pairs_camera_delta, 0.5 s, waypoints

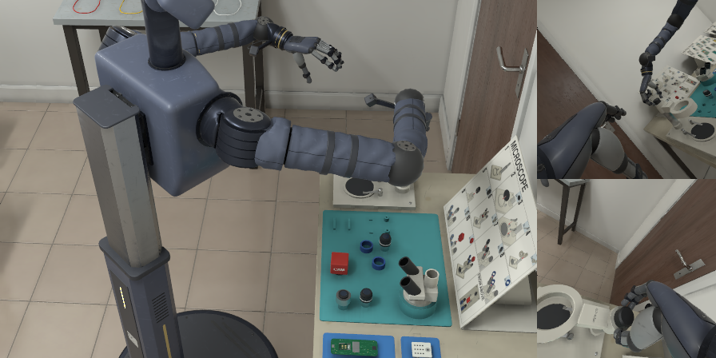R 372 -103 2037, 3 76 65, 37 -61 70, 40, tips 15 19 124, 23 75 126, 6 75 125, -10 40 66, -22 39 59. L 155 -306 2182, 59 76 26, -62 21 76, 96, tips 15 12 123, 21 -106 124, 4 -106 125, -13 -107 122, -28 -104 102. Base. Camera 2255, -3 -75 -66

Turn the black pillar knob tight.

R: position x=+2 y=-1 z=+0 rotation rx=-0.9 ry=-31.2 rz=-27.1 thumb thumb_x=+0 thumb_y=+0 thumb_z=+0 index index_x=+0 index_y=+0 index_z=+0 middle middle_x=+0 middle_y=+0 middle_z=+0 ring ring_x=+0 ring_y=+0 ring_z=+0 little little_x=+0 little_y=+0 little_z=+0 | L: position x=+0 y=+0 z=+0 | base forward=+0 left=+0 turn_left=+0.0
